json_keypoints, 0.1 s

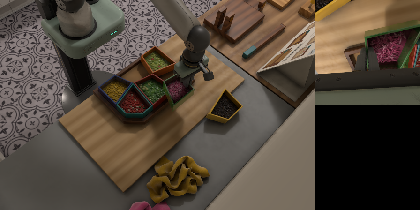R 616 76 983, 0 0 -100, -16 -99 0, 4. Base. Camera 943 -435 1845, -34 37 -87, 70 72 3
{"arm": {"points": [615.8, 76.3, 1102.9, 617.8, 88.0, 982.9, 613.8, 64.3, 982.9]}, "base": [0.0, 0.0, 0.000]}

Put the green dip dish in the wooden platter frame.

{"arm": {"points": [608.1, 83.8, 1104.6, 612.9, 92.3, 984.5, 604.0, 74.3, 984.6]}, "base": [0.0, -0.1, 0.000]}
